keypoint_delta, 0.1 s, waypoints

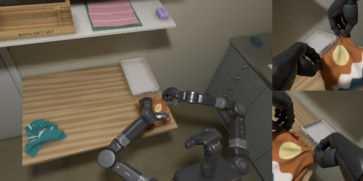R 297 1119 857, -21 97 14, -59 -24 77, 0, tips 17 44 122, 21 59 126, 4 58 125, -13 53 122, -28 55 109. L 179 1123 793, 5 94 35, 3 34 -94, 0, tips 16 -48 121, 21 -61 126, 4 -58 126, -13 -53 122, -28 -55 109. Base. Camera 1244, 7 77 63, 100 -9 0

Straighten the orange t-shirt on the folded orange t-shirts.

R498513507495499507495497507t503523488i499483493m500493497r500500500l500500500 L494515505500495514500493513t502481491i499518493m500509496r500498500l500500500 B500500500
